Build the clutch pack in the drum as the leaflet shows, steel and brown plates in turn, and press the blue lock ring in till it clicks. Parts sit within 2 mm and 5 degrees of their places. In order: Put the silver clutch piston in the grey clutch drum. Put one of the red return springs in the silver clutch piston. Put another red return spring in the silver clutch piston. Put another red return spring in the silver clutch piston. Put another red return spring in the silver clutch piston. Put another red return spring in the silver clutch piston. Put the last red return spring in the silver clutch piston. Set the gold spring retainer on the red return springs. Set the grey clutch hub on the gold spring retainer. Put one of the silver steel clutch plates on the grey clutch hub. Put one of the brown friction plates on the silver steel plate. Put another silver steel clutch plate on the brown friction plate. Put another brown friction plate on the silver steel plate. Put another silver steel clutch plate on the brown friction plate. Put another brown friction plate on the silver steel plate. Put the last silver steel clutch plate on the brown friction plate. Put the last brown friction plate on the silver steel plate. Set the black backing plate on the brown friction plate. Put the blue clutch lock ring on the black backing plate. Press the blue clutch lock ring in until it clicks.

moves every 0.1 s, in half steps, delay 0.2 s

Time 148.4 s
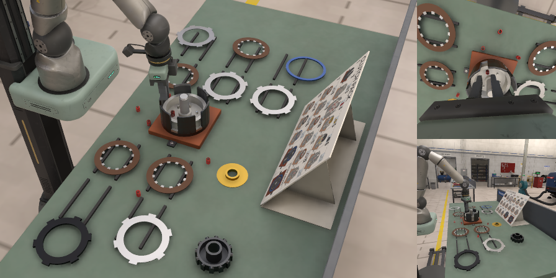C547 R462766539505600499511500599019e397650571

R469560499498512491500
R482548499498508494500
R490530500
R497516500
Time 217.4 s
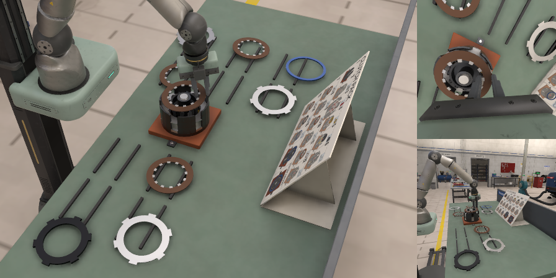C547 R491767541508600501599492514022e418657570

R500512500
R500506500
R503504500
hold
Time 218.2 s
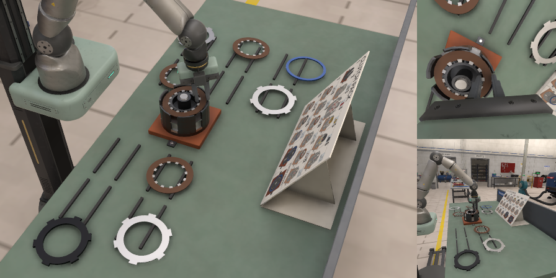C547 R491772541509600501598491515022e420658569

hold
hold
hold
R499486498
R500472500
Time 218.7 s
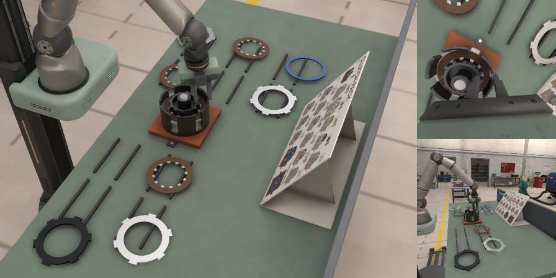C547 R492772541509600501598491515031e421658569

R505468503
R515472509501500502500
R535486518501502504500
R554502529499504506507
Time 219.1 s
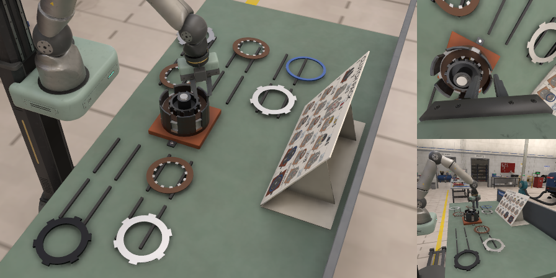C547 R492767542509600501598491516031e418657570

R571522538
R578534540500504503500e568540502
R579542541499504506500
R578546540499504506500
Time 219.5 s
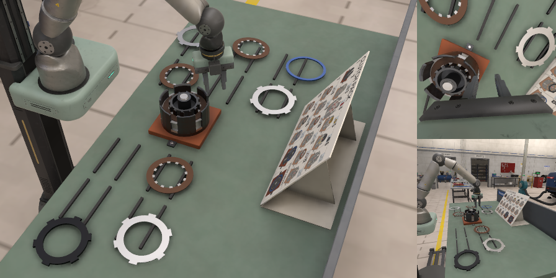C547 R501766546506600501599494514038e427661572

R577546541500504503500
R573544536500504503500
R561536531
R544526523500502500500
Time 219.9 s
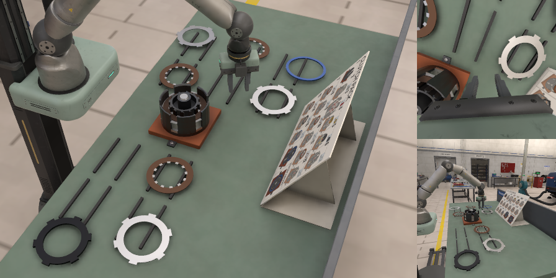C547 R521777557502600500599498510038e443673573

R526514513500502500500
R513508507
R505504503500500500500
hold
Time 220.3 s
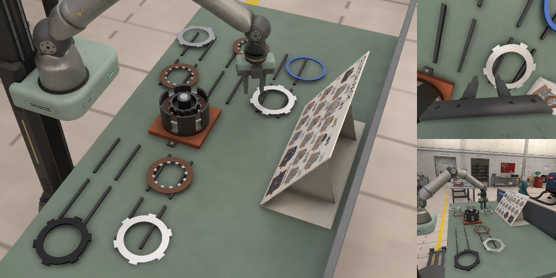C547 R531783562500600500600500508038e452683575

hold
hold
hold
R500510500
R500520500
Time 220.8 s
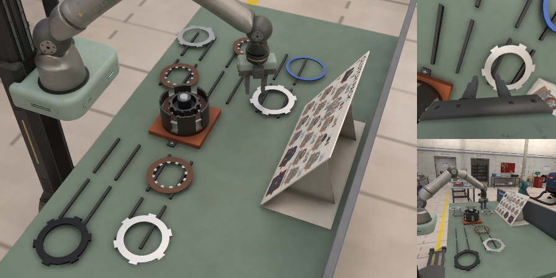C547 R532784562500600500600500508038e453683576

R500532500
R500538500
R500532500
R500524500
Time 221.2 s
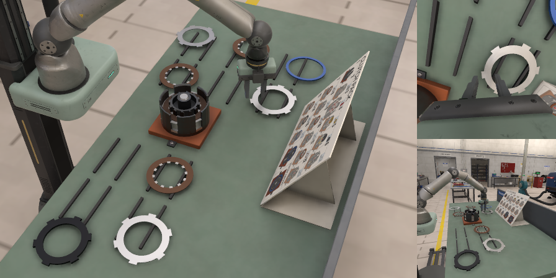C547 R532789562500600500600500508038e454685576

R500514500
R500508500
hold
hold
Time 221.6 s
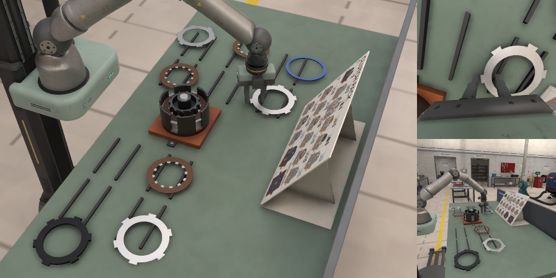C547 R532794562500600500600500508038e456688575

R500502500500500500479
hold
hold
hold
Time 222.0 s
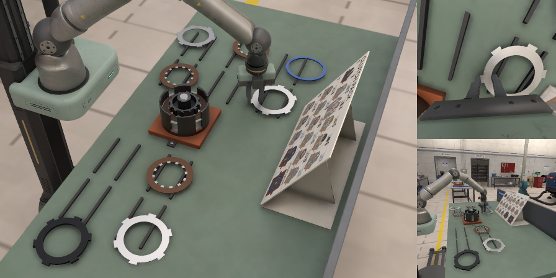C547 R532794562501600500600499508025e456688575

hold
R499502498501500502492
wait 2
R497490500
R493478498
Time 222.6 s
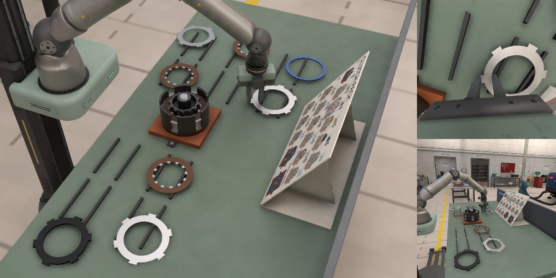C547 R532794562500600500600500509025e456688575

R484468493499500498500
R470466488
R452458482
R436450477500498500500
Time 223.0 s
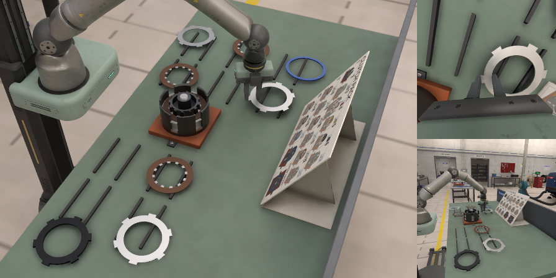C547 R529789561500600500600500508025e454685575

R426446475
R422444473
R421444471
R418446471500498500500
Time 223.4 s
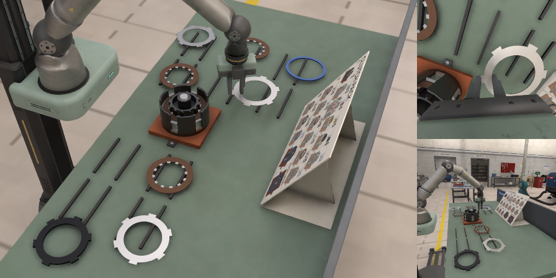C547 R517779557500600500600500509025e442672574

R417454469
R413462468
R408474466
R407486467501498502500
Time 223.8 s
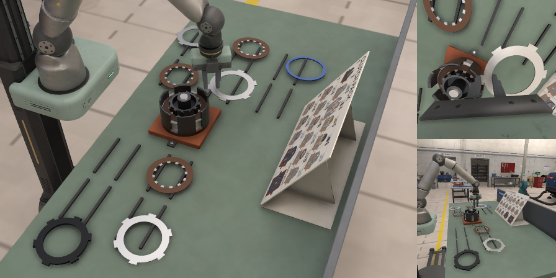C547 R496767549501600500599499510025e425660573

R407494467
R410498467
R422500473
R440502479500498500500
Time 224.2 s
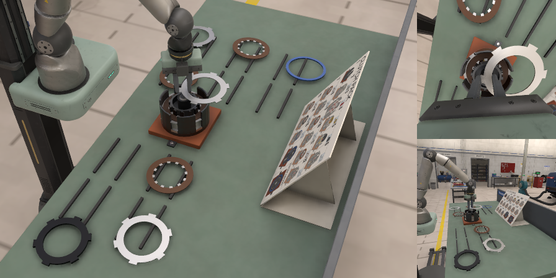C547 R478764543500600500599500511025e410653572

R463504486
R481504492
R493502498
hold
